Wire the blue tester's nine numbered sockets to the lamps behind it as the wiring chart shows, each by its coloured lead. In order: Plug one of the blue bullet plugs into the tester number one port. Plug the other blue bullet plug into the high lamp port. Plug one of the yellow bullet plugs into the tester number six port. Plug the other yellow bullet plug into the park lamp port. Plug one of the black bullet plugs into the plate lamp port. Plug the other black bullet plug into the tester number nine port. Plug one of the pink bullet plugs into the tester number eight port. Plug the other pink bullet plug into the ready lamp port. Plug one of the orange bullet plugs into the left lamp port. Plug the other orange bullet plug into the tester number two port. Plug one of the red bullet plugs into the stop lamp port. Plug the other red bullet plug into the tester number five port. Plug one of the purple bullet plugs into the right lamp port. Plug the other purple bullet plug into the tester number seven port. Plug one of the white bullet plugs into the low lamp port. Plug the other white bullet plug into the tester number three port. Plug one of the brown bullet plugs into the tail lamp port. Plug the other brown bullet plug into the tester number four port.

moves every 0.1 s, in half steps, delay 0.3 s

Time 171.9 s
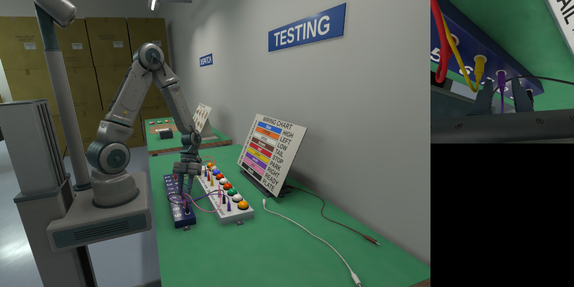C516 R462610467484588455594500466027e436480478

R578446498537498490500
R595468485537498490500
R602486477537496490500
R604494473537496490500
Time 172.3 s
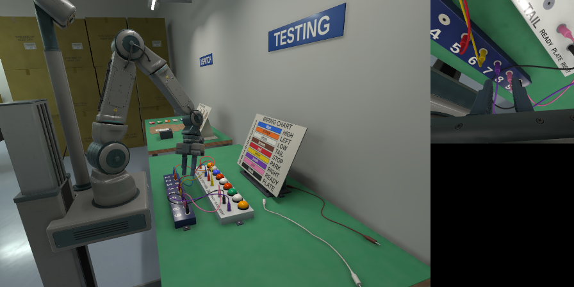C516 R470594471489595471594501467027e425472462

R604500469536496488500
R605502470538498487500
R601506473538496487500
R601514473538496487500
